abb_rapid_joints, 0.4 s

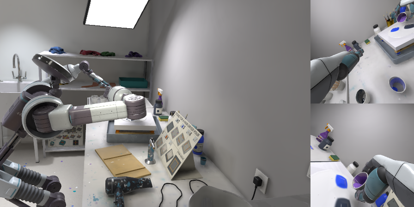R joints 137 26 -94 120 32 -99 87, 756 40 1001, 50 -19 -85, 87 5 50, 53, tips 23 19 153, 30 94 155, 5 92 155. L joints 20 83 45 113 91 -81 6, 598 536 1031, 1 0 -100, -97 25 -1, 35, tips 73 -128 92, 38 -177 119, 6 -190 126. Torso joints 273. Base. Camera -20 -1553 1560, 49 83 -27, 87 -49 8
T_ROB_R: MoveAbsJ [137.4,25.6,-94.0,120.2,32.2,-99.1,86.5], vmax, fine, tool0;
T_ROB_R: g_MoveTo 53.3;
T_ROB_R: Set_thumb [22.6,19.4,153.2];
T_ROB_R: Set_index [29.8,94.2,154.6];
T_ROB_R: Set_middle [5.4,92.1,154.7];
T_ROB_L: MoveAbsJ [20.0,82.9,44.5,113.3,90.8,-81.2,5.8], vmax, fine, tool0;
T_ROB_L: g_MoveTo 35.2;
T_ROB_L: Set_thumb [72.5,-128.0,91.8];
T_ROB_L: Set_index [37.9,-177.4,118.9];
T_ROB_L: Set_middle [6.0,-189.8,126.0];
Set_torso [273.5];
Set_base [0.0,0.0,0.0];

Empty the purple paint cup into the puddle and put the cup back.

T_ROB_R: MoveAbsJ [140.9,18.8,-100.6,117.4,30.8,-105.0,78.3], vmax, fine, tool0;
T_ROB_R: g_MoveTo 38.2;
T_ROB_R: Set_thumb [22.4,23.5,152.9];
T_ROB_R: Set_index [29.8,91.9,154.3];
T_ROB_R: Set_middle [5.4,91.6,154.1];
T_ROB_L: MoveAbsJ [19.9,82.7,44.4,113.4,90.6,-81.0,5.8], vmax, fine, tool0;
T_ROB_L: g_MoveTo 35.5;
T_ROB_L: Set_thumb [72.2,-128.2,91.7];
T_ROB_L: Set_index [37.8,-177.7,118.6];
Set_torso [276.1];
Set_base [0.1,0.0,0.0];
